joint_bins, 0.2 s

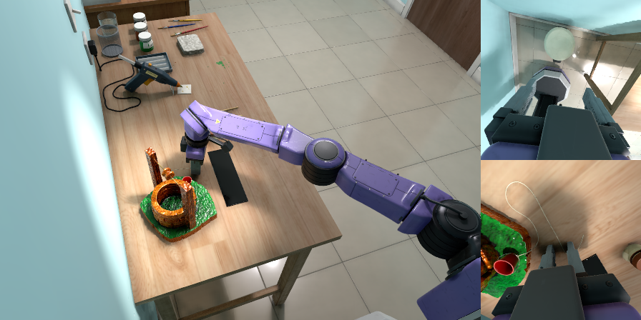R joints 87 62 86 22 65 100 134, 481 -729 13, 5 -2 -100, -42 -91 0, 26. L joints 141 -9 45 70 6 -91 73, 499 -54 192, 0 0 -100, 0 -100 0, 94. Torso joints 582. Camera 616 -86 881, -25 -57 -79, -94 33 5

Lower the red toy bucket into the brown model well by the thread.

128 130 128 131 128 128 129 71 128 128 128 128 128 128 128 255 128
